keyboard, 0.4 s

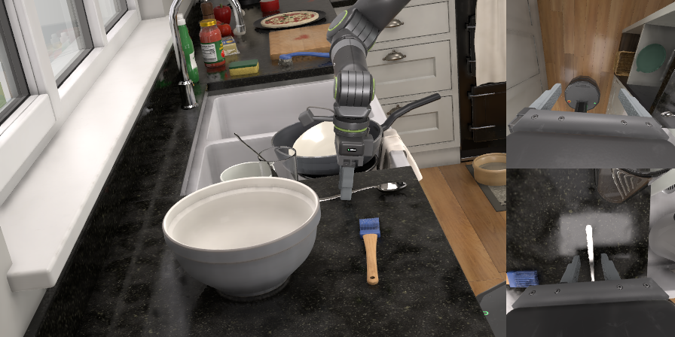R 93 620 1295, -18 98 1, 4 0 100, 39. L 604 417 1075, 0 100 0, -100 0 1, 110. Camera 641, -6 39 92, 99 15 0

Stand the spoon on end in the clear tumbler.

R> f6 w1
